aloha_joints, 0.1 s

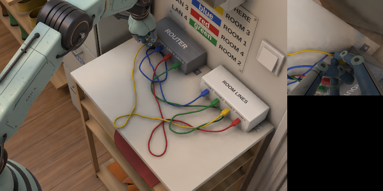R joints -32 57 56 -8 54 23, 582 364 42, 13 3 -99, 96 23 13, 15, tips 0 28 103, 9 2 146, -8 3 147. Torso joints 291. Base. Camera 156 -559 1149, 24 53 -82, 91 -42 0
[-0.562, 0.998, 0.973, -0.134, 0.946, 0.397, 0.10, 0.000, 0.028, 0.103, 0.009, 0.002, 0.146, -0.008, 0.003, 0.147, 0.291, 0.000, 0.000, 0.000]

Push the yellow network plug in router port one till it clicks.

[-0.563, 0.998, 0.974, -0.134, 0.945, 0.398, 0.18, 0.000, 0.028, 0.102, 0.013, 0.012, 0.147, -0.014, 0.011, 0.147, 0.290, 0.000, 0.000, 0.000]
